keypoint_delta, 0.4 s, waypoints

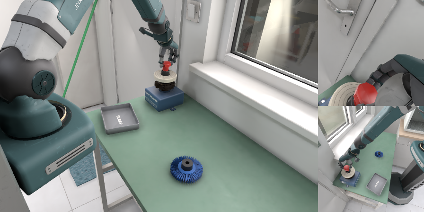R 45 416 996, -13 98 13, 69 0 73, 38, tips 16 20 124, 21 74 125, 4 73 125. Camera 625, 2 55 84, 100 -3 0

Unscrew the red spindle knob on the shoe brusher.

R489498512537505484504505471t502534489i499478494m501488496
